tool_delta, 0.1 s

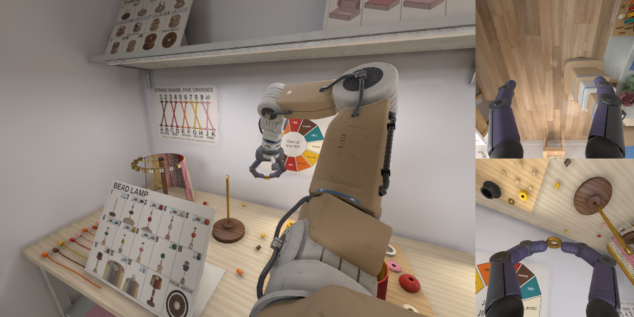R 105 292 631, -1 93 36, -100 1 -3, 19, tips 0 -19 130, 0 17 130. L -513 296 -284, 0 100 0, 36 0 93, 126, tips 0 75 146, 0 -74 147. Base. Head -69 19. Camera 551, 0 33 95, 100 0 0

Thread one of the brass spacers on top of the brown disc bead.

R485551489491500479486t500507496i500489495 L500500500500500500500 B500500500 E500501
